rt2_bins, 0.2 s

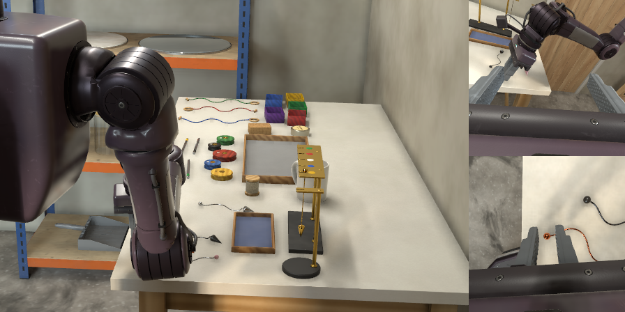R 520 -85 25, 31 9 -95, 30 -95 0, 22. L 461 130 215, -13 -98 -17, -96 8 28, 110. Camera -949 -570 750, 93 18 -33, 20 -98 3

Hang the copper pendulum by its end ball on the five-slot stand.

0 128 128 123 128 128 128 205 128 128 128 128 128 128 0
